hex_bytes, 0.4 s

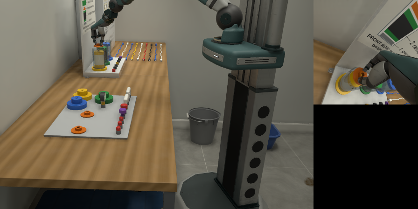R -314 338 1750, 0 100 0, -89 0 46, 10, tips 15 28 124, 16 62 125, 7 45 63. Base. Camera 518, 1 37 93, 100 -3 0

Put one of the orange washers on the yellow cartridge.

7EF80D8CE80180081DFFF800800800800800800800800800800800800
